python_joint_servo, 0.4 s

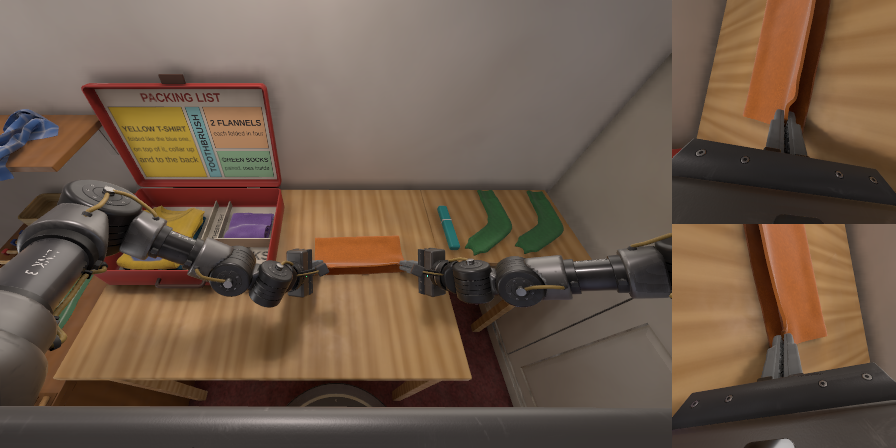R joints 65 49 -119 114 7 -34 -168, 491 -192 32, 56 45 -69, 77 3 64, 3. L joints 71 24 -127 111 5 -54 -147, 492 50 32, 59 -42 -69, -76 -3 -64, 3. Torso joints 747. Base. Head 0 52. Camera 125 0 686, 62 0 -79, 0 -100 0
right.servo_j([1.139, 0.861, -2.079, 1.983, 0.117, -0.587, -2.928])
right.gripper.move(0.003)
left.servo_j([1.240, 0.421, -2.217, 1.934, 0.096, -0.940, -2.572])
left.gripper.move(0.003)
torso.move(0.747)
base.move(0.000, 0.000, 0.000)
head.move(0.002, 0.906)

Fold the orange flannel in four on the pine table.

right.servo_j([1.140, 0.863, -2.079, 1.985, 0.116, -0.586, -2.927])
right.gripper.move(0.008)
left.servo_j([1.240, 0.420, -2.216, 1.933, 0.094, -0.939, -2.570])
left.gripper.move(0.018)
